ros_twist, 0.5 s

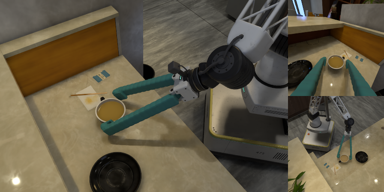R 749 590 873, 77 0 -64, 0 -100 0, 118. Camera 557 1057 1570, 12 -61 -78, -98 -19 0

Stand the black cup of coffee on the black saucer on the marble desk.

twist: {linear: {x: 0.017, y: 0.000, z: -0.013}, angular: {x: 0.00, y: 0.00, z: -0.01}}
gripper: {position: 0.118}
